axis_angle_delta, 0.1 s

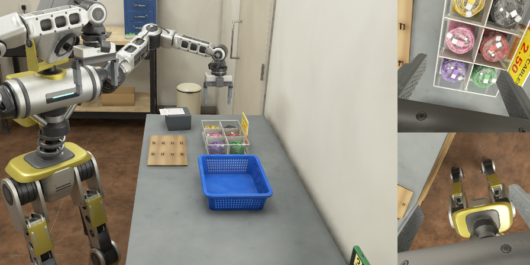R 278 22 419, 0 0 -100, 0 -100 0, 110. L 209 651 202, 0 1 -100, 65 76 1, 90. Base. Camera 1290 -627 805, -62 67 -41, 72 69 4

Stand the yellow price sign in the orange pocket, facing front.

right position: 0.0 0.0 0.0
left position: -0.1 -0.1 0.0; rotation: -1.00 0.09 -0.01 0.4
base: 0.0 0.0 0.0
